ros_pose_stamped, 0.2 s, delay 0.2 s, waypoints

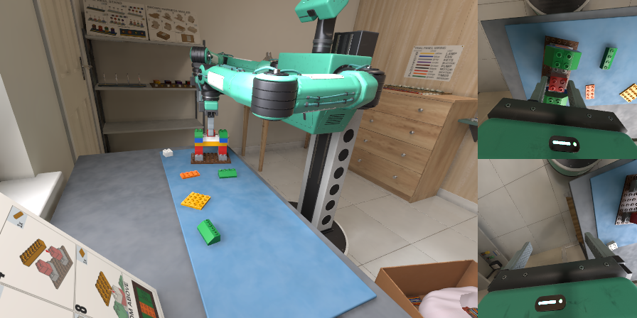R 464 -320 192, 0 -1 -100, 18 98 -1, 110. L 499 -46 130, 0 1 -100, 26 97 1, 41. Base. Camera 776 788 401, -40 -82 -40, -91 42 6
right_pose: {position: {x: 0.4639, y: -0.3199, z: 0.1918}, orientation: {x: 0.092, y: 0.996, z: -0.007, w: 0.000}}
right_gripper: {position: 0.1100}
left_pose: {position: {x: 0.4992, y: -0.0462, z: 0.1301}, orientation: {x: -0.131, y: -0.991, z: -0.003, w: 0.003}}
left_gripper: {position: 0.0413}
base: {forward: 0.0000, left: 0.0000, turn_left: 0.000}

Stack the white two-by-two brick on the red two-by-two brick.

right_pose: {position: {x: 0.4636, y: -0.3193, z: 0.1922}, orientation: {x: 0.092, y: 0.996, z: -0.007, w: 0.001}}
left_pose: {position: {x: 0.4996, y: -0.0461, z: 0.1384}, orientation: {x: -0.135, y: -0.991, z: 0.000, w: 0.001}}
left_gripper: {position: 0.0414}
base: {forward: 0.0005, left: 0.0003, turn_left: -0.001}
